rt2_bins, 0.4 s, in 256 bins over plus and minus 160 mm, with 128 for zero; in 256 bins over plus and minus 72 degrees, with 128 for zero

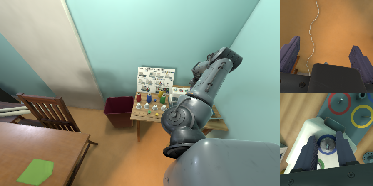R -304 -784 195, -20 -15 -97, -60 80 0, 35. L 463 -7 9, 0 0 -100, 0 -100 0, 94. Base. Head -86 44. Camera 166 -82 798, 5 -72 -69, -100 -7 0

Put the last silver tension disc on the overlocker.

0 130 130 147 128 128 129 150 128 128 128 128 128 128 0 128 128 128 128 128
